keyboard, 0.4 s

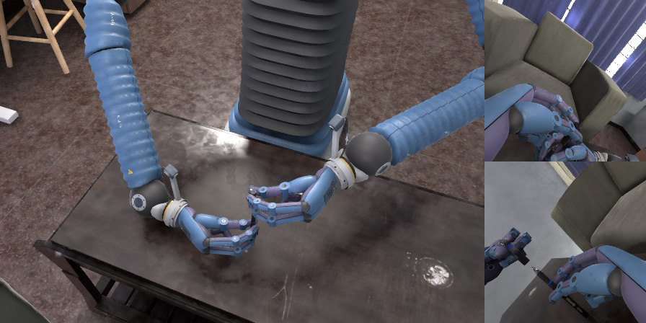R 20 729 431, 99 4 12, 12 3 -99, 7, tips 14 31 144, 24 53 142, 6 53 142, -9 36 58. L 26 619 430, -97 23 11, 11 0 99, 10, tips 15 -28 144, 24 -52 142, 6 -53 142, -9 -34 60. Camera 807, 0 77 64, 100 0 0

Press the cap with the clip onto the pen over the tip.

R> x7 L> d4 f6 s2 k1 l1 x10 ring 0 -2 -2
